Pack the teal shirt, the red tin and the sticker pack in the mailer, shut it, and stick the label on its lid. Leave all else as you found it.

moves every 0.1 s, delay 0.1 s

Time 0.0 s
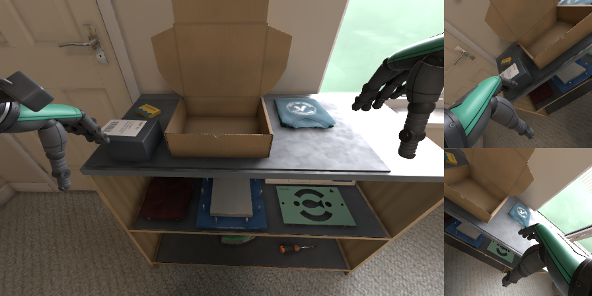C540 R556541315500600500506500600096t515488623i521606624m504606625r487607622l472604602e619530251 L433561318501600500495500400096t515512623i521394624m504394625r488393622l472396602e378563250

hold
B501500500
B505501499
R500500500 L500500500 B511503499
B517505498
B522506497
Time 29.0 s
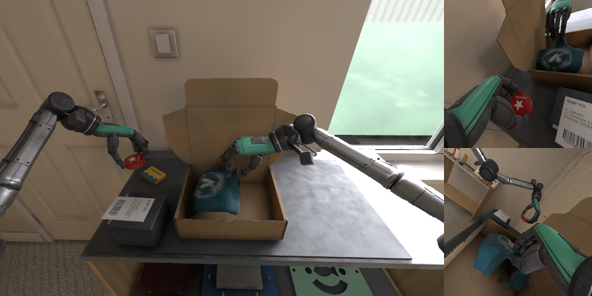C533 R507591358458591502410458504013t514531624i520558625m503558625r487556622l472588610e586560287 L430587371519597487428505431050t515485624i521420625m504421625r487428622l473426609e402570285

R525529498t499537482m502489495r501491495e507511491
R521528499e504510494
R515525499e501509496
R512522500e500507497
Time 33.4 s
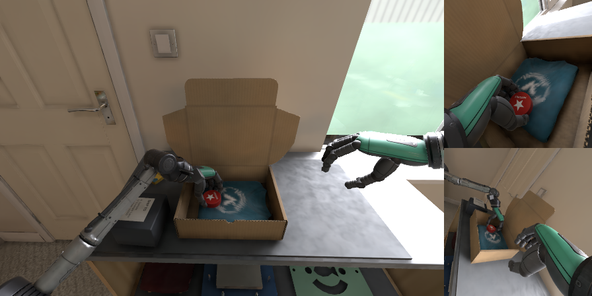C533 R560568333466591525428458555040t515519624i521574626m504574625r487575622l472582609e625540233 L488613358520597490439505421050t516485624i521420625m504421625r487428622l473426609e418592277

Rl500497500
hold
Lt501472494i499518497m500510498
L500500500t500490499i500506500m500503500
L500499500t500501500i500499500m500499500r500499500l500499500
Lt500501500i500499500m500499500r500498500l500498500
Lt500501500i500498500m500498500r500497500l500497500
Lt500501500i500498500m500498500r500497500l500497500
Lt500506500i500495500m500495500r500493500l500493500
Lt500510500i500490500m500490500r500485500l500486499
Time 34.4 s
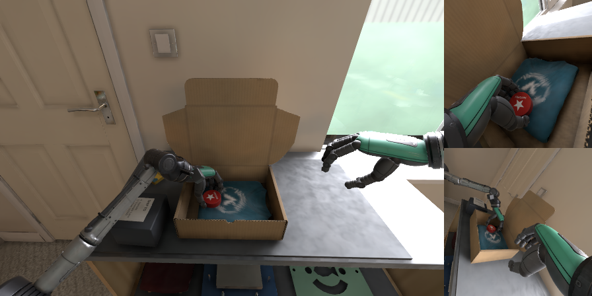C533 R560568333466591525428458555040t515519624i521574626m504574625r487575622l472577609e625540232 L488613358520597490439504421056t515488625i521417626m504418625r487425622l473423609e418592277

L499497499t500513500i500486500m500486500r500482500l500483497
L499486498t500514500i500485500m500484500r500481500l500484495
L498471497i500491500m500490500
L496455497i500498500m501497500
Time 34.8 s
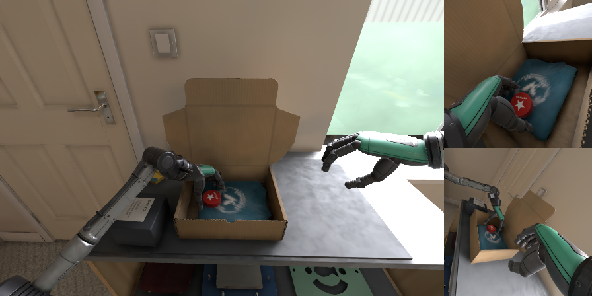C533 R560568333466591525428458555040t515519624i521574626m504574625r487575622l472577609e625540232 L488610357520597490440504420091t515506625i521399625m503401626r487402622l472402606e418591277

L490448497t499500500i500502500
L476453501501499502500t500499500
L461465504501499503500
L449481509502500504500
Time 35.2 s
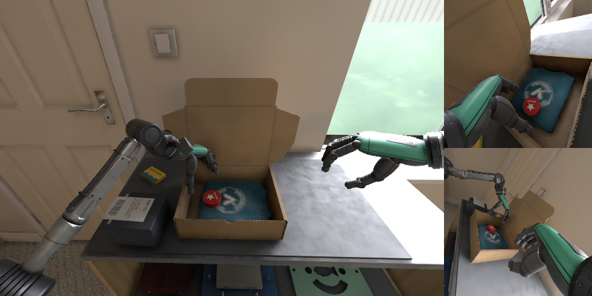C533 R560568333466591525428458555040t515519624i521574626m504574625r487575622l472577609e625540232 L481592357519598491440504420090t515506625i521404627m504400626r487399622l472400604e415586282

L444491511502500504500
L442498512502500505500
L442499512502499505500
L444501516502499505500
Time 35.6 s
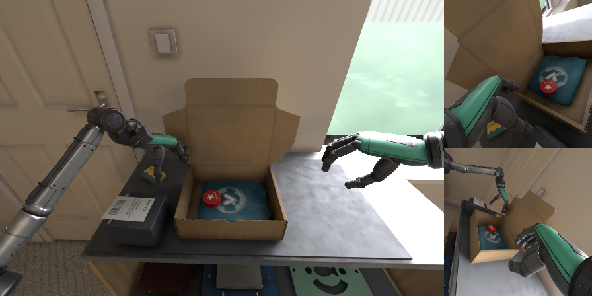C533 R560568333466591525428458555040t515519624i521574626m504574625r487575622l472577609e625540232 L462588360514599494440504420089t515506625i521404627m504400626r487399622l472400604e406581280

L447504521502500505500
L454509530502500505500
L462515538503499505500
L473521545503499505500
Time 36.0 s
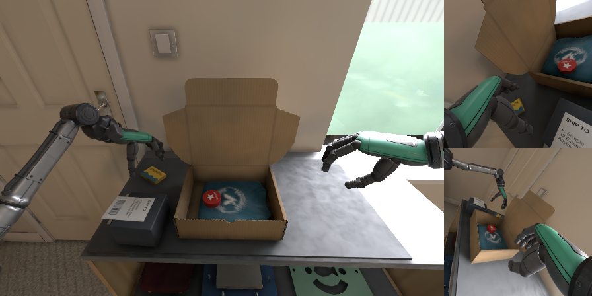C533 R560568333466591525428458555040t515519624i521574626m504574625r487575622l472577609e626540233 L439591371506600497440502420090t515506624i521404627m504400626r487399622l472400604e401577280

L481525547503500505500
L489530543502500504500
L493534535502499503500
L497534523
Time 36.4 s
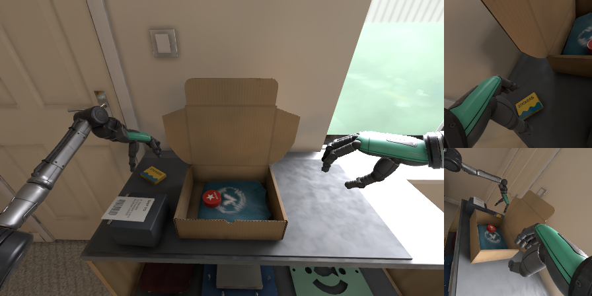C533 R560568333466591525428458555040t515519624i521574626m504574625r487575622l472577609e625540232 L431602389502600499440500420090t515506624i521404627m504400626r487399622l472400604e408571289

L499530512
L501518505
hold
hold
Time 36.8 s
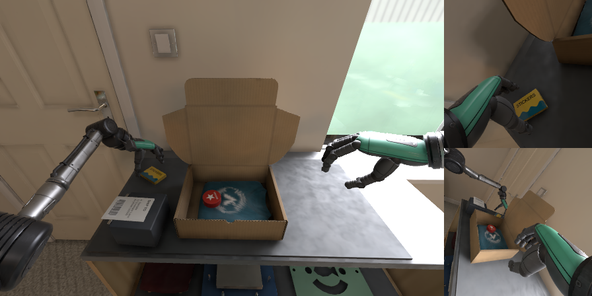C533 R560568333466591525428458555040t515519624i521574626m504574625r487575622l472577609e625540232 L431612394501600500441501419089t515506624i521404627m504400626r487399622l472400604e414570293

hold
L500500500
L501504499t500495500i500497499m500505500r500505500l500501501
L502513497t500490500i500503499m500510500r500510500l500506503
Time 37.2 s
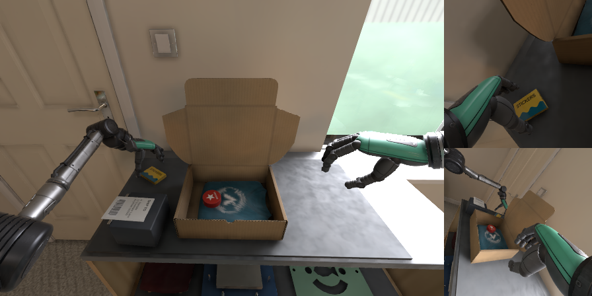C533 R560568333466591525428458555040t515519624i521574626m504574625r487575622l472577609e625540232 L431612394501600501441501419089t515506625i521404627m504400626r487400622l472400604e414570293

L503519497t500496500i500503499m500504500r500504500l500508504
L502521498t500497500i500504498m500504500r500504500l500504502
L501516499t500496500i500495499l500502501
Lt500481500i500502501m500506499r500503500l500501501
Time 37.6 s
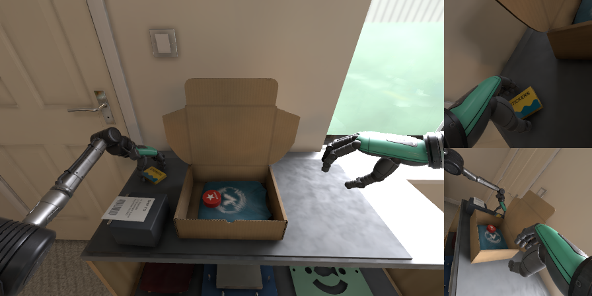C533 R560568333466591525428458555040t515519624i521574626m504574625r487575622l472577609e625540232 L432619393501600500441501419076t515499625i521408626m504408626r487407622l472406608e415572292

Lt500498500i500503500m500502500
Lt500489500i500509500m500504500
Lt501479497i500514499m500506499
Lt501475496i500514499m500509499r500507500l500506501
